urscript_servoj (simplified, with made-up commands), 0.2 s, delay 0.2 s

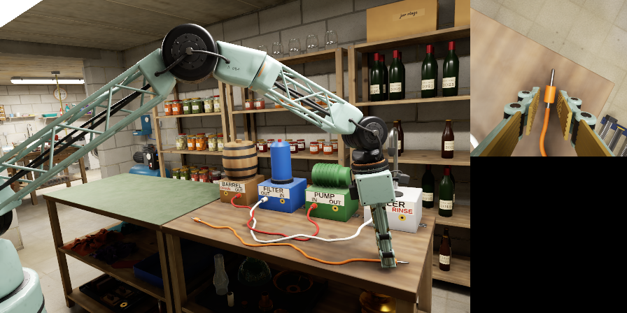R joints 47 55 68 -5 49 27, 717 -760 827, 5 -15 -99, -94 -34 1, 32. Torso joints 16. Base. Camera -120 -923 1263, 78 60 -17, 60 -80 -8
servoj([0.8139, 0.9605, 1.1860, -0.0882, 0.8566, 0.4659])
rq_move(208)
set_torso([0.016])
set_base([0.000, 0.000, 0.0000])

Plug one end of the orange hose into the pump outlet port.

rq_move(255)
set_base([0.000, 0.000, 0.0002])
